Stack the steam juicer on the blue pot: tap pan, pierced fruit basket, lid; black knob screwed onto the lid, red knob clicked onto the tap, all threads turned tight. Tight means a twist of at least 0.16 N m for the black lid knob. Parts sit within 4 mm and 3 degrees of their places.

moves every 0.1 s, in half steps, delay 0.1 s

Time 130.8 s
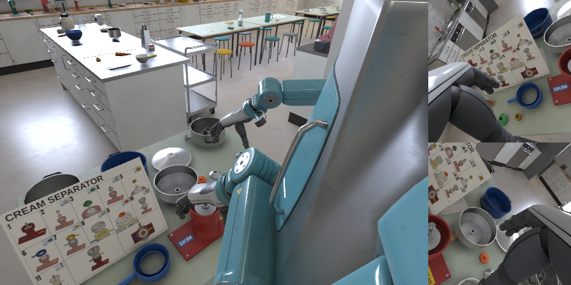C535 R517621419500600500408500538096t515488623i521606624m504606625e609563402 L499619340500600500592500461096t515512623i521394624m504394625e507577258

B459468535
B456465537
B453463538
B451462540
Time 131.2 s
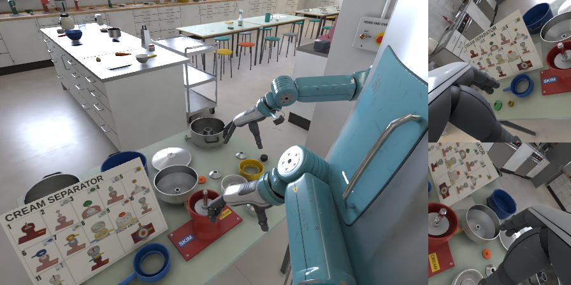C535 R527621421500600500404500528096t515488623i521606624m504606625e621563413 L519620340500600500596500472096t515512623i521394624m504394625e534577259

B450460542
B448458544
B446457545
B445456546
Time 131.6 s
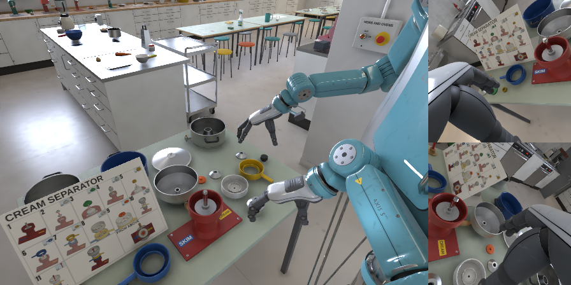C535 R540621424500600500401500516096t515488623i521606624m504606625e634563428 L542619343500600500599500484096t515512623i521394624m504394625e567577264

B444455547
B443455548
B442454549
B442454549
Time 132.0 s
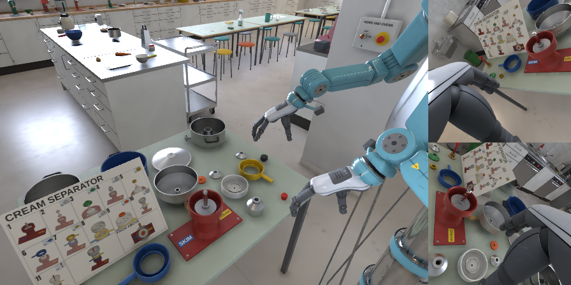C535 R554621429500600500400500501096t515488623i521606624m504606625e646563446 L568619349500600500600500499096t515512623i521394624m504394625e604577275

B442454549
B442454548
B443454548
B443454548
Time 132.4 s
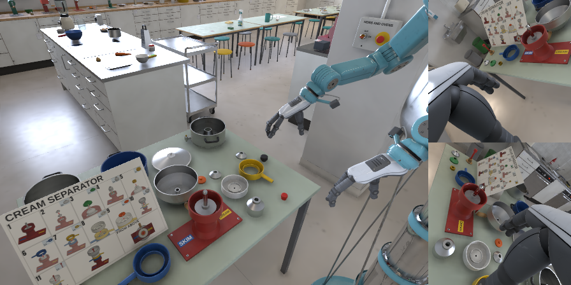C535 R567621436500600500401500486096t515488623i521606624m504606625e655563467 L593619359500600500599500514096t515512623i521394624m504394625e639577291

B444455547
B445457545
B447458544
B449459543
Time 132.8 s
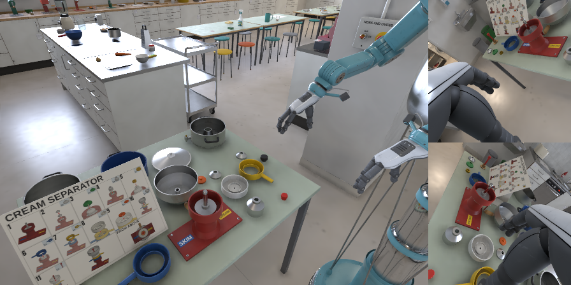C535 R579621445500600500404500472096t515488623i521606624m504606625e662563489 L615619373500600500596500528096t515512623i521394624m504394625e671577312

B450461542
B452462540
B454464538
B457466536
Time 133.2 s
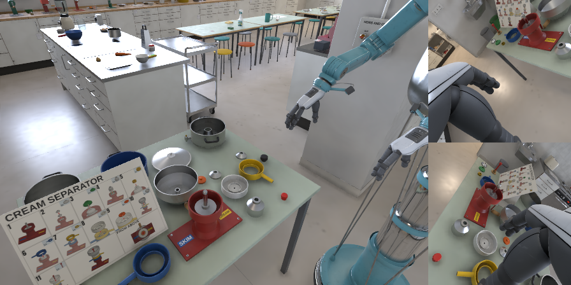C535 R587621454500600500408500460096t515488623i521606624m504606625e664563508 L632619387500600500592500540096t515512623i521394624m504394625e696577334

B460469533
B463471531
B466474529
B469476526
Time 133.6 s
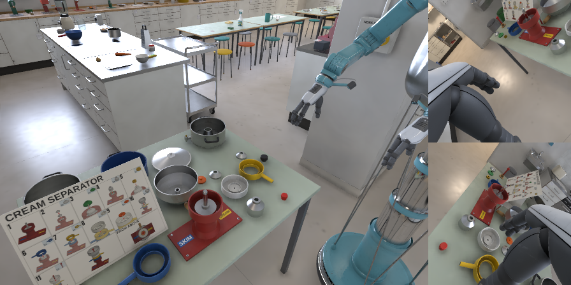C535 R593621462500600500413500451096t515488623i521606624m504606625e665563524 L645619400500600500587500549096t515512623i521394624m504394625e714577355

B472479523
B475482520
B479484517
B483487514
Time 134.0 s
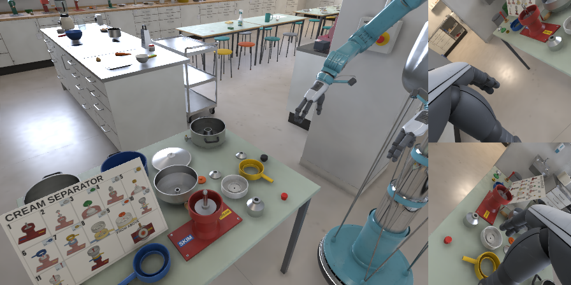C535 R597621468500600500416500446096t515488623i521606624m504606625e664563535 L653619409500600500584500554096t515512623i521394624m504394625e725577370

B487490511
B491493507
B494496504
hold
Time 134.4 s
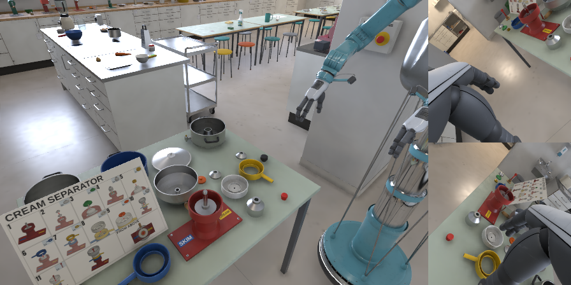C535 R599621471500600500418500443096t515488623i521606624m504606625e663563541 L656619413500600500582500557096t515512623i521394624m504394625e730577377

B499498501
B499494502
B497490503
B496486504
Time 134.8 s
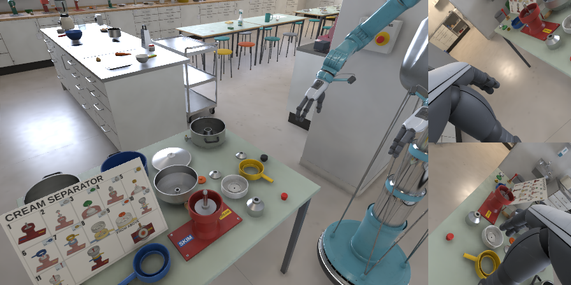C535 R598621471500600500418500443096t515488623i521606624m504606625e663563542 L656620414500600500582500557096t515512623i521394624m504394625e731577379

B495483506
B494479507
B493475508
B492472509
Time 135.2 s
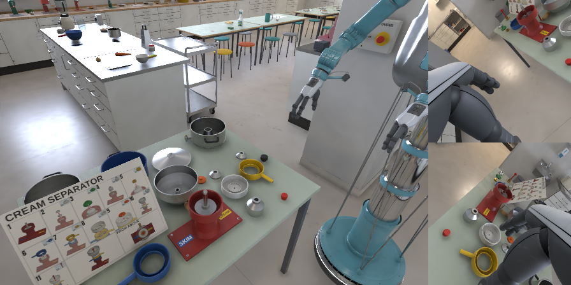C535 R594621478500600500419500441096t515488623i521606624m504606625e657563551 L653619422500600500581500559096t515512623i521394624m504394625e729577389

B491469510
B490465511
B489462512
B488459513
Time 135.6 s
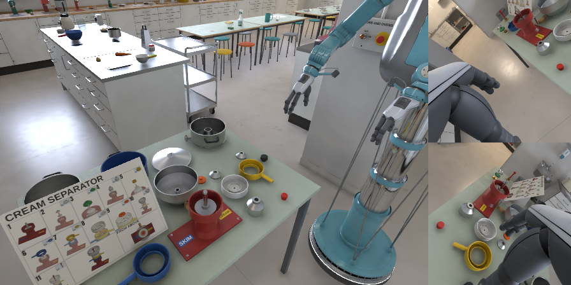C535 R589621488500600500421500439096t515488623i521606624m504606625e651563560 L650619433500600500579500561096t515512623i521394624m504394625e727577400

B487456514
B487453515
B486450516
B485447517
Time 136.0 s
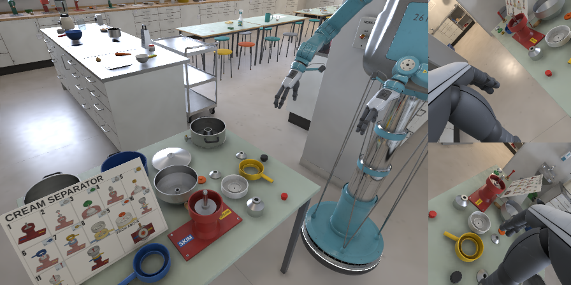C535 R581621501500600500424500435096t515488623i521606624m504606625e640563575 L643619450500600500576500565096t515512623i521394624m504394625e722577419

B485445518
B484443519
B483441519
B483438520
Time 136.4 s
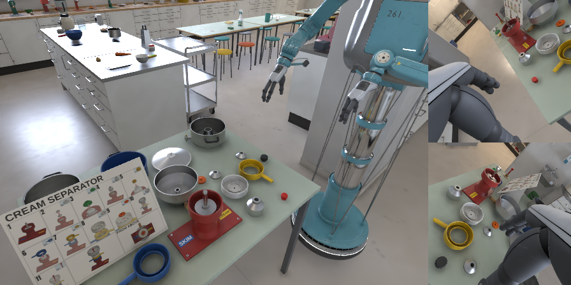C535 R569621518500600500428500431096t515488623i521606624m504606625e625563594 L635619470500600500572500569096t515512623i521394624m504394625e715577443

B483436520
B482434521
B481433521
B481432522
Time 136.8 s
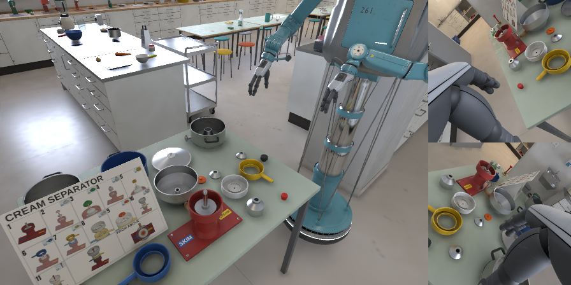C535 R555621536500600500432500427096t515488623i521606624m504606625e606563616 L623619492500600500568500573096t515512623i521394624m504394625e706577470

B481431522
B481429523
B480428523
B480428523
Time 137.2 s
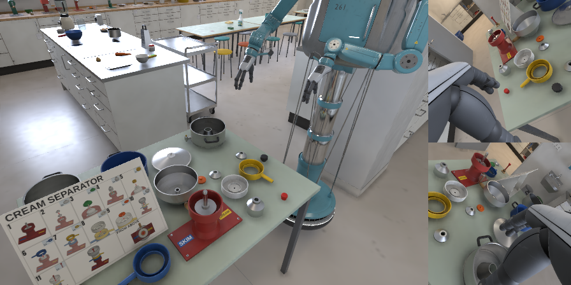C535 R539621554500600500437500422096t515488623i521606624m504606625e584563637 L610619516500600500563500578096t515512623i521394624m504394625e693577499

B480428523
B480427524
B480427524
B480427523
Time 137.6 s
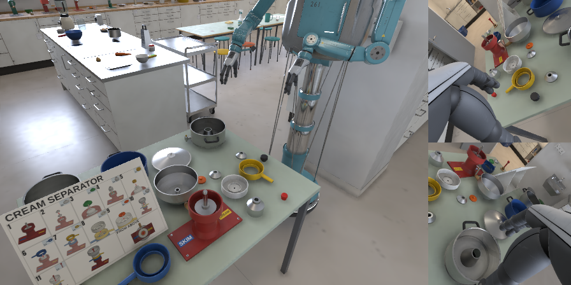C535 R518621575500600500444500417096t515488623i521606624m504606625e553563663 L592619542500600500556500583096t515512623i521394624m504394625e674577535

B480428523
B480428523
B481429523
B481430522
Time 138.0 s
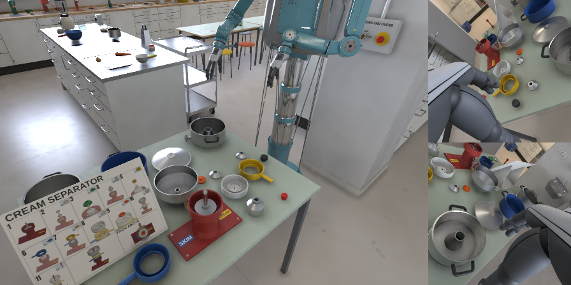C535 R500621589500600500449500414096t515488623i521606624m504606625e533563678 L576619561500600500551500586096t515512623i521394624m504394625e661577556

B481431522
B481432522
B482433521
B482435521
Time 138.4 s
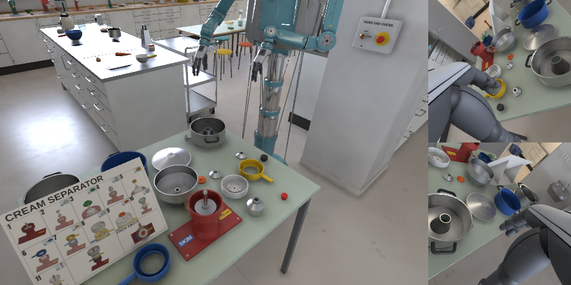C535 R480621604500600500455500411096t515488623i521606624m504606625e507563694 L558619580500600500545500589096t515512623i521394624m504394625e643577582

B482437520
B483440519
B484442519
B484444518
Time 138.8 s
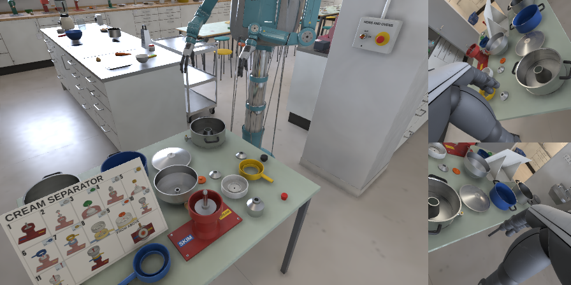C535 R462621616500600500460500408096t515488623i521606624m504606625e482563708 L541619597500600500540500592096t515512623i521394624m504394625e625577604

B485446517
B486448517
B486451516
B487454515
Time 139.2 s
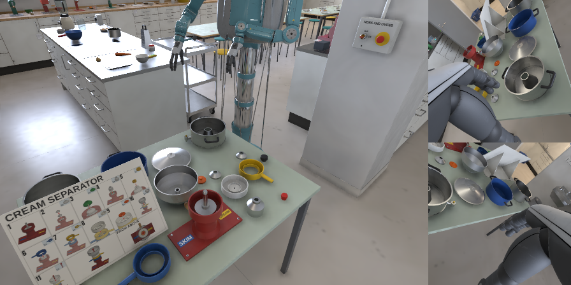C535 R445621625500600500465500406096t515488623i521606624m504606625e460563718 L525619611500600500535500594096t515512623i521394624m504394625e608577622

B488457514
B489460513
B489464511
B490467510
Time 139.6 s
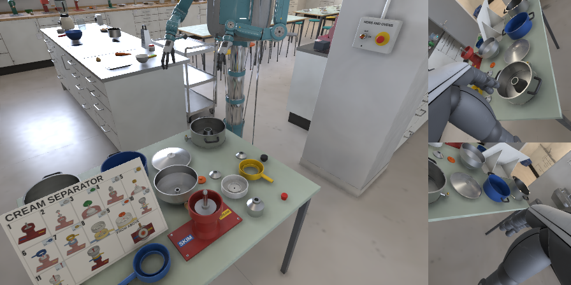C535 R431621631500600500469500405096t515488623i521606624m504606625e442563725 L512619621500600500531500595096t515512623i521394624m504394625e594577636

B491470510
B493474509
B494477507
B494481506
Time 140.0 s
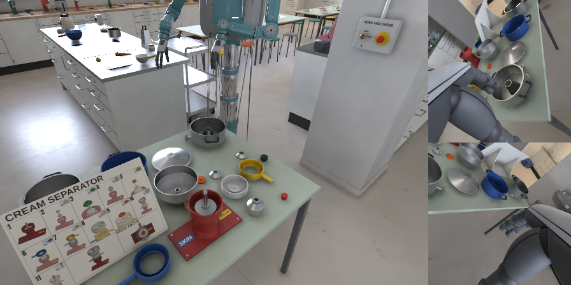C535 R422621636500600500472500404096t515488623i521606624m504606625e430563730 L503619627500600500528500596096t515512623i521394624m504394625e584577646

B495485505
B497488504
B498491503
hold
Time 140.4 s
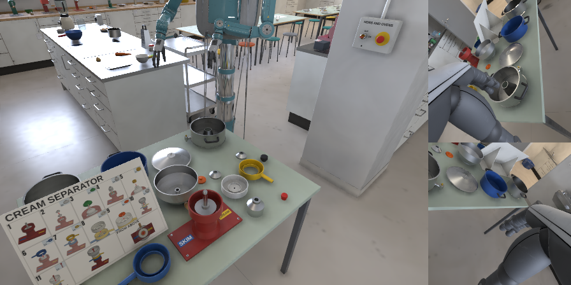C535 R417621638500600500473500404096t515488623i521606624m504606625e422563733 L498619630500600500527500596096t515512623i521394624m504394625e578577651

B500497502
B502492507
B506482515
B510472523
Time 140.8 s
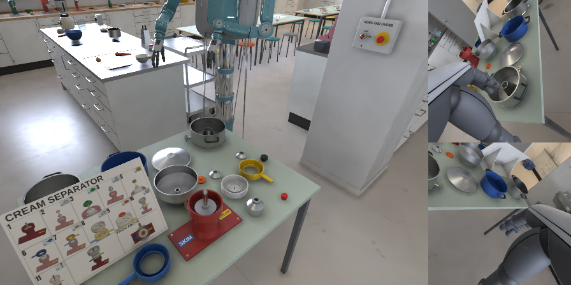C535 R416621635499600500476500403096t515488623i521606624m504606625e417563731 L497619630500600500524500597096t515512623i521394624m504394625e575577652

B513463531
B516455538
B518448544
B520443549
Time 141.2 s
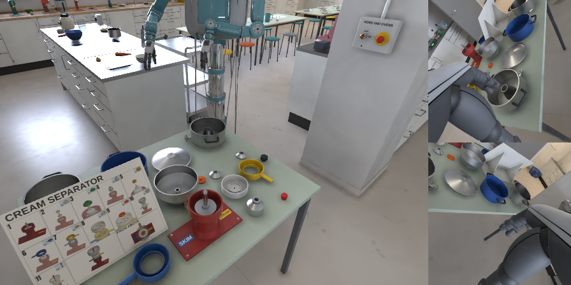C535 R404621624500600500485500401096t515488623i521606624m504606625e401563721 L485619626500600500515500599096t515512623i521394624m504394625e565577655

B522440552
B523438553
B524438553
B523439553
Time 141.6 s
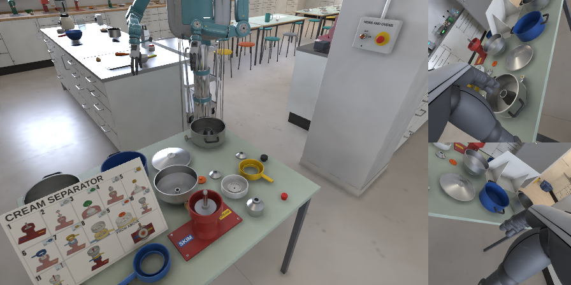C535 R389621603500600500501500400096t515488623i521606624m504606625e371563699 L468619618500600500500500600096t515512623i521394624m504394625e543577659

B522442551
B520446547
B518451542
B515458536
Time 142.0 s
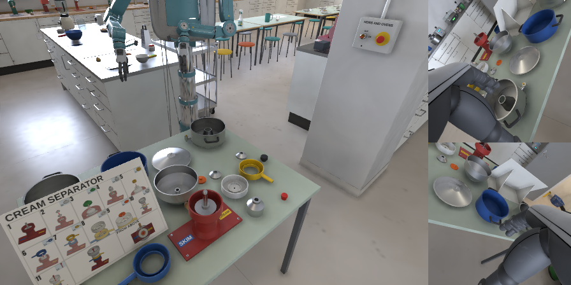C535 R378621581500600500516500401096t515488623i521606624m504606625e345563672 L454619607500600500484500599096t515512623i521394624m504394625e521577660

B511466529
B508476521
B505485512
hold
